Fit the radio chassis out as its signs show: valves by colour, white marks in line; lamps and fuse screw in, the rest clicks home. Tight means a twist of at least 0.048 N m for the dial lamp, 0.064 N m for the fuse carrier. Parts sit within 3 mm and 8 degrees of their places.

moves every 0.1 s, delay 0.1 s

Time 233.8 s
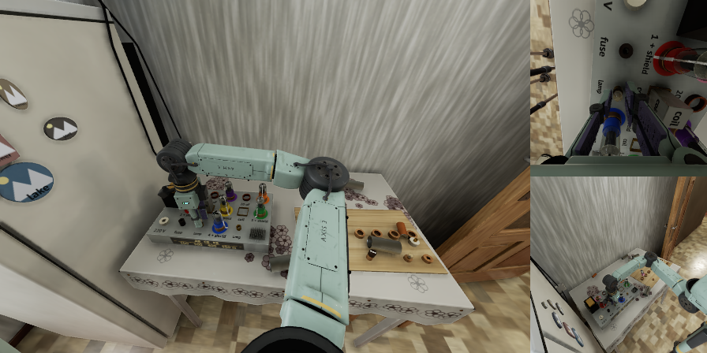C538 R446620346500600500483500599021e534568330 E520538

R500500500500446500500e499512502
R500500500500445500500
R500500500500445500500
R500500500500445500500
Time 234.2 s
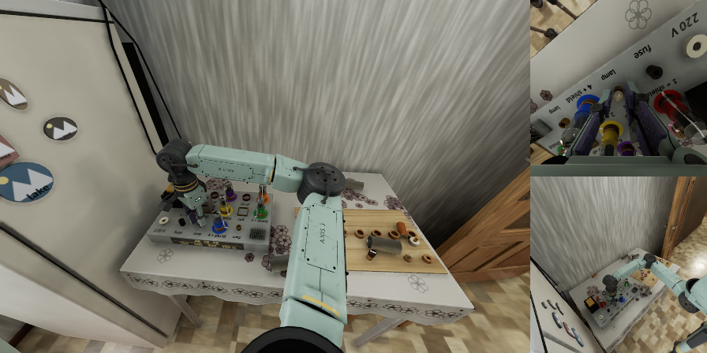C538 R446620345500600500422500563021e534572331 E520538

R500500500500445500500e501494499
R500500500500452500500
R501500500500474500500e501495499
R500500500500492500500
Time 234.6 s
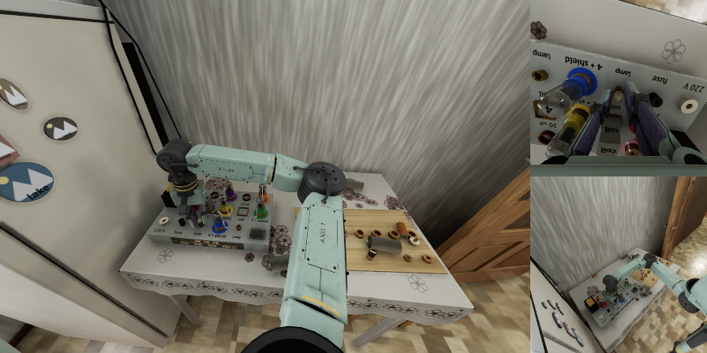C538 R446620346500600500401500485021e534571331 E520538

hold
R500500500500500500487
hold
hold
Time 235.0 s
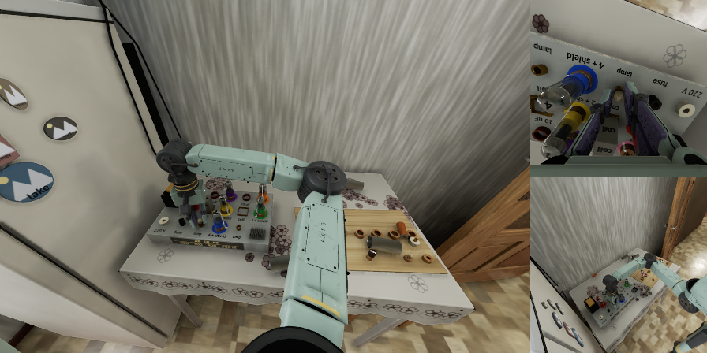C538 R446620346500600500402500482017e534571331 E520538

hold
hold
hold
R500500500500509500500
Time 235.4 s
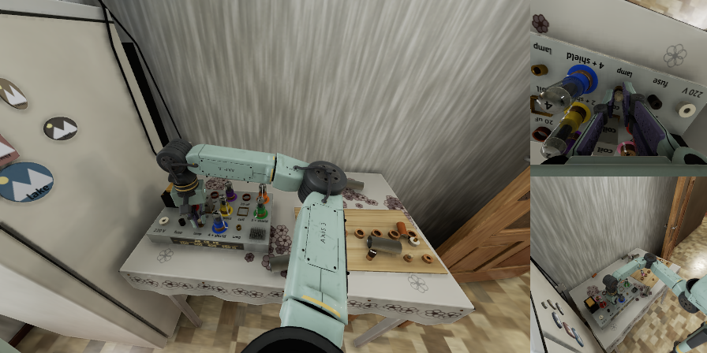C538 R446620346500600500402500483012e534571331 E520538

R500500500500529500500
R500500500500545500500
R500500500500551500500
R500500500500552500500
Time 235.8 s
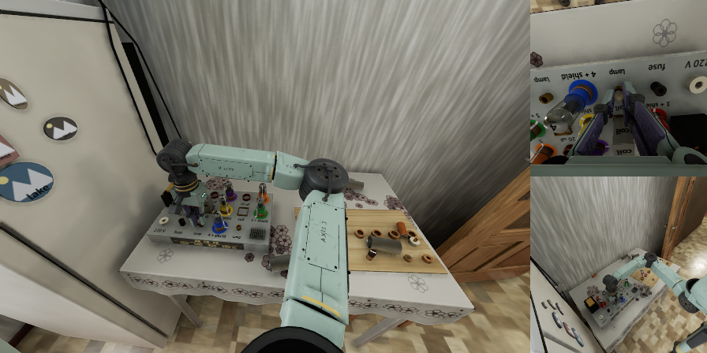C538 R446620346500600500405500530012e534569330 E520538

R500500500500553500500
R499500500500552500500
R499500501500553500500
R499500501500554500500
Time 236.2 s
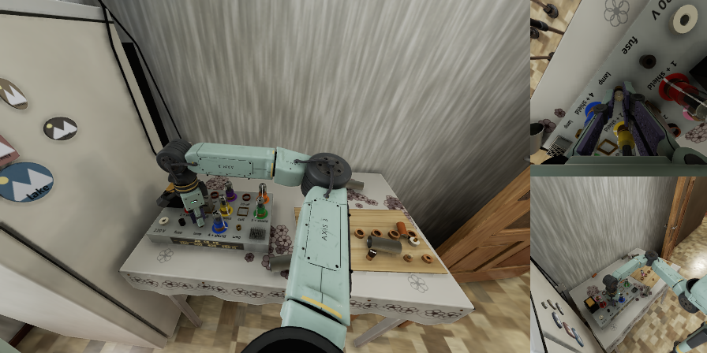C538 R446620345500600500454500589012e534565329 E520538

R500500501501553500500
R500500501501553500500
R500500501500553500500
R500500501500553500500
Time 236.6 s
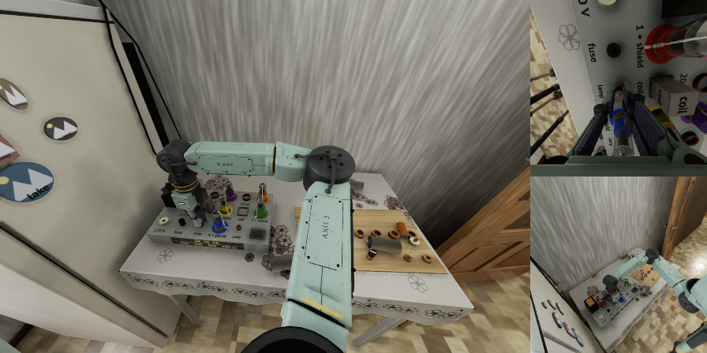C538 R446620345500600500531500595012e534559328 E520538

R500500501501553500500e499489497
R500500501501553500500
R500500502500554500500
R500500502500552500500e498496499
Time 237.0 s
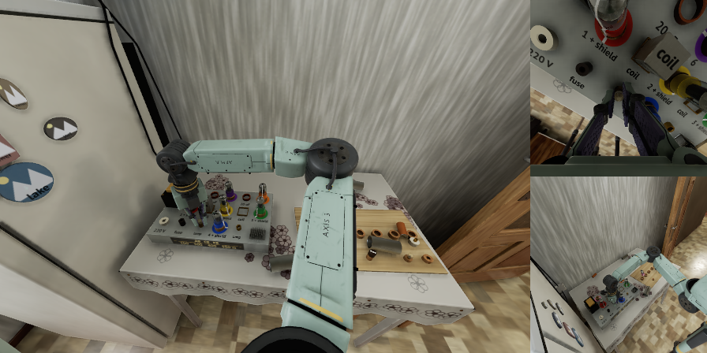C538 R446620345500600500590500544012e534554327 E520538

R500500502500553499500e500502501
R500500501501553500500
R501500501501554500500e500498499
R501500501500549500500e501505501
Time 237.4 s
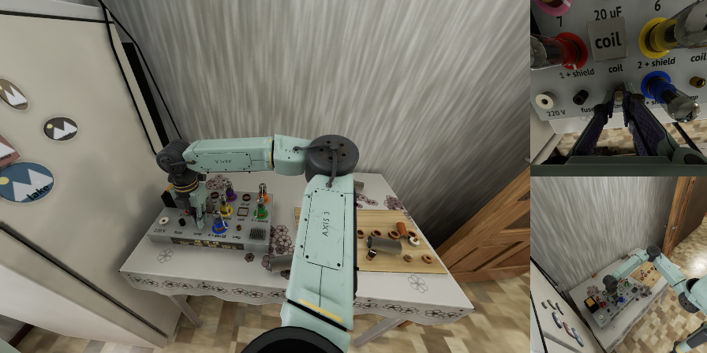C538 R445620345500600500594500467012e534552326 E520538

R501500501500541500500
R501500501500530499500
R501500501500516499500
hold
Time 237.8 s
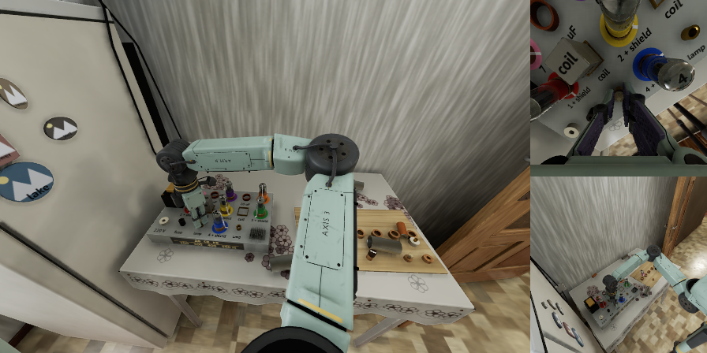C538 R446620346500600500564500423012e533552326 E520538

hold
R500499500500500500510
R500499500500500500509
R500500500
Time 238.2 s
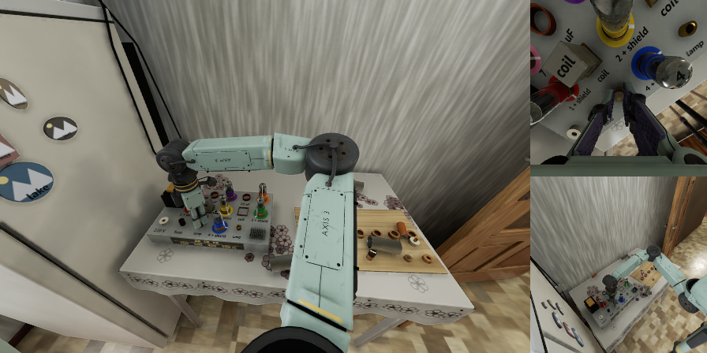C538 R446620346500600500562500422017e533551326 E520538

hold
R500500500
R500495500
R500488500e501498499
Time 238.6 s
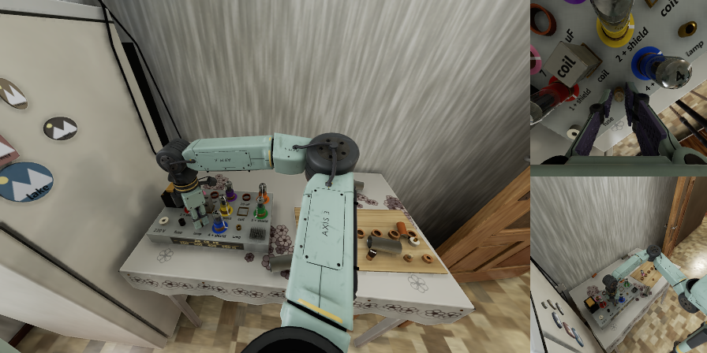C538 R446620346500600500562500422021e533551326 E520538

R500480500e502504501
R500472500e501506502
R501464500500496500500e500497499
R503456499500491500505
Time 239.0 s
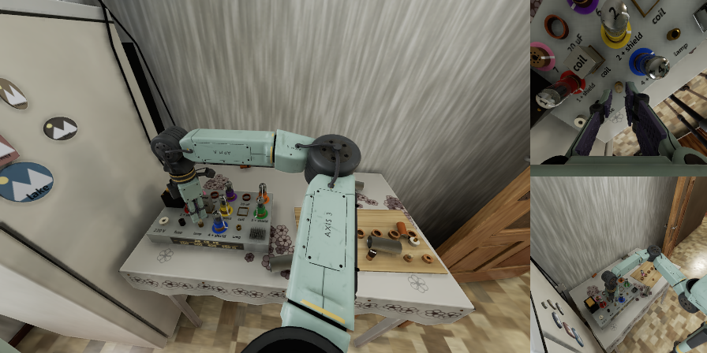C538 R446610346500600500563500422021e534552326 E520538

R519461497500487500500
R538473495500486500500
R550485493500485500500
R553491492500484500500e544509480
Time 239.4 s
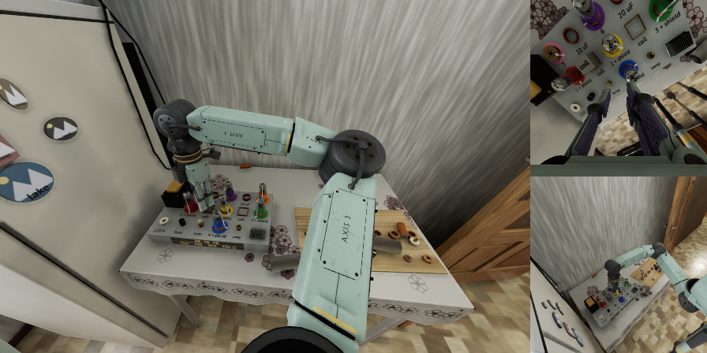C538 R457595344500600500577501436026e540548321 E520538

R553494493500484499500e544514479
R554497493499485499500
R554499493499485499500e541509470
R555499492500485499500e541502462
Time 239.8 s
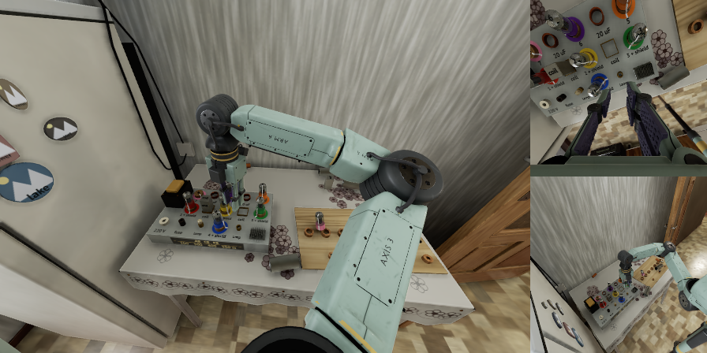C538 R477593341500600500588501453026e560553312 E520538

R554499492500485500500e538500458
R554501492499485500500e534499456
R554502493499485499500e530501456
R554502493500485499500e526499454
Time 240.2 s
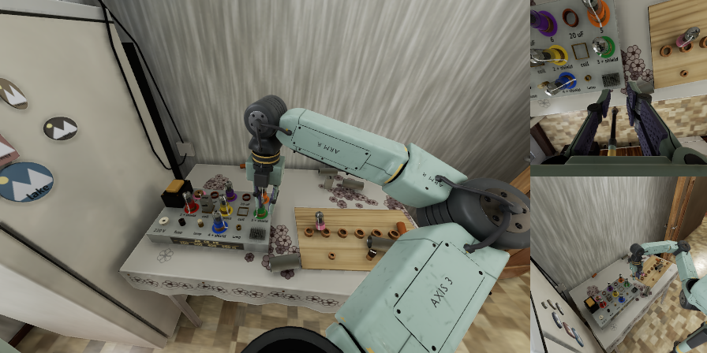C538 R504592337499600500597501477026e577554293 E520538

R553502492500485499500e522495451
R554503492499484499500e520500453
R553503493499484500500e515501456
R554504493500485500500e513504457
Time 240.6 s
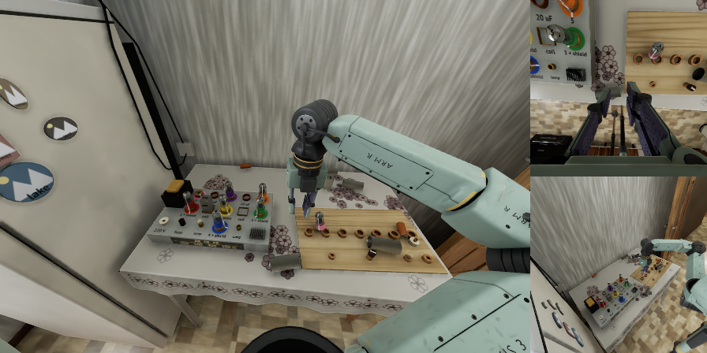C538 R527593333500600500600500500026e587554273 E520538

R555505492500485499500e509500457
R554506492500484499500e507503461
R552506493500484499500e503498464
R553506493500485500500e503503468
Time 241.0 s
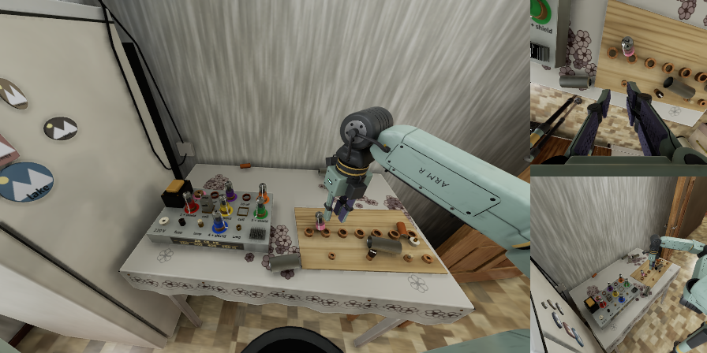C538 R551596330500600500597500523026e592555254 E520538

R554507493500485499500e502504472
R553509493500484499500e500501474
R552510493500484499500e501506479
R552511493500485500500e502511484
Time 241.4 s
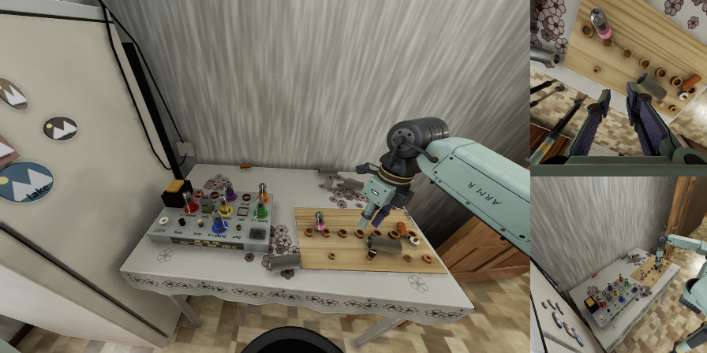C538 R574599326500600500590500545026e592556241 E520538

R552514493500485500500e500504485
R552515493500484499500e499501487
R551517493501484499500e501508491
R549521493501485499500
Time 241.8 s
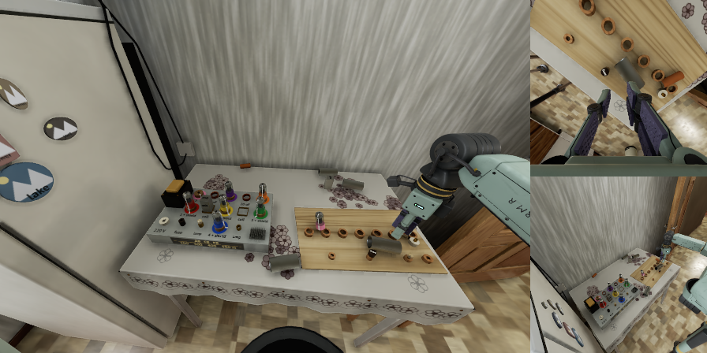C538 R597605323499600500577501564026e593559235 E520538

R541525495500485499500
R529526497500485499500
R517524499500485499500
R508522499500486499500
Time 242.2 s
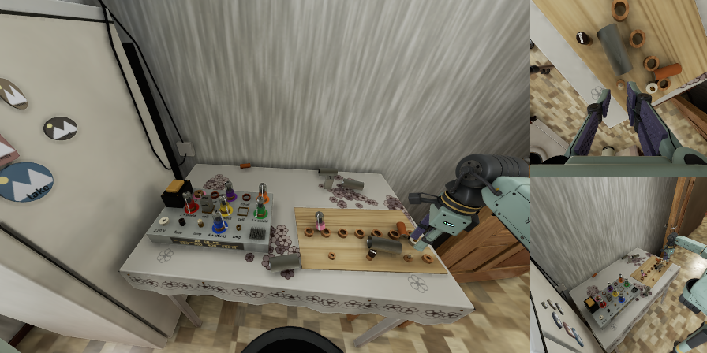C538 R613616320499600500561500579026e594566233 E520538

R502515500500490499500
R500507501500495500500
R500502501500497500500
hold
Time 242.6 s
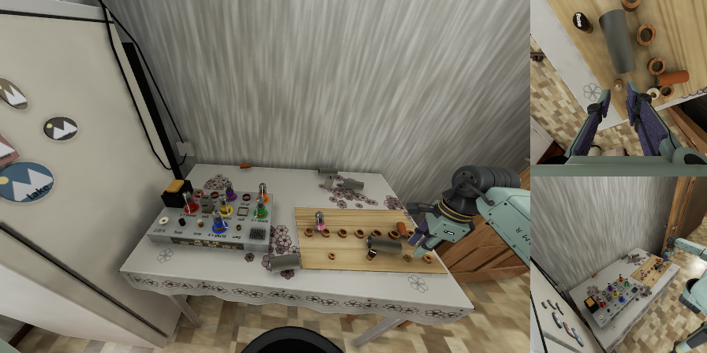C538 R614621320500600500551500586026e595570233 E520538

hold
hold
hold
R500507500
R500514499
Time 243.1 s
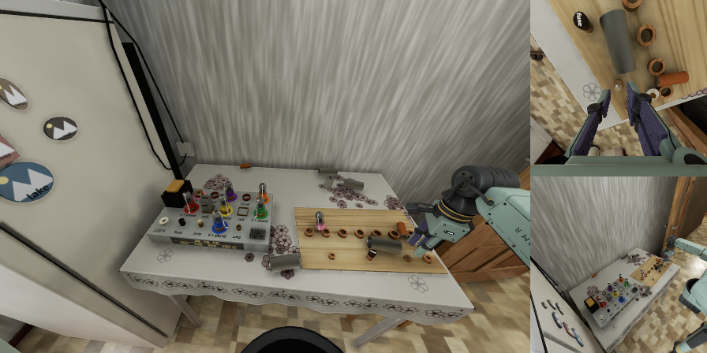C538 R614621320500600500549500587026e595570233 E520538

R500518499
R500518499
R500515500
R500511500
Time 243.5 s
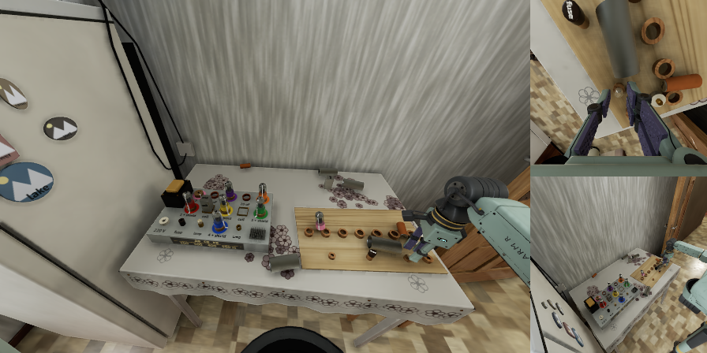C538 R614629320500600500549500587026e595573232 E520538

hold
hold
R500500500501500500482
hold
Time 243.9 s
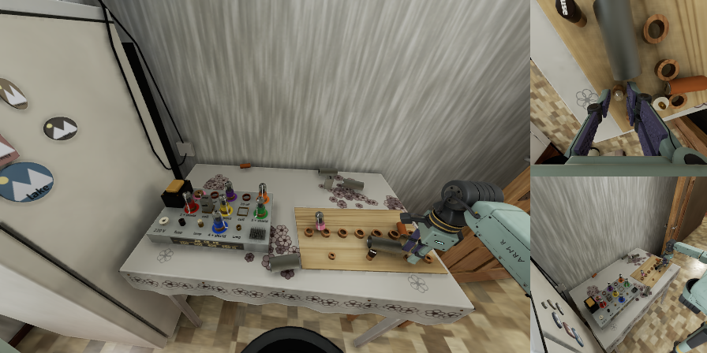C538 R614631320500600500549500587026e595575232 E520538

hold
hold
hold
hold
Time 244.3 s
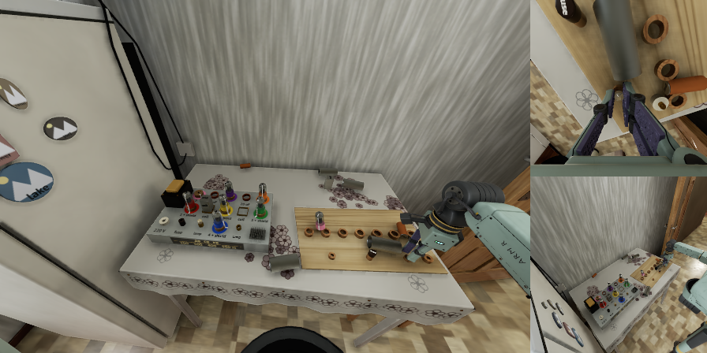C538 R614631320500600500549500587013e595575232 E520538

hold
hold
R501494500
R501486500
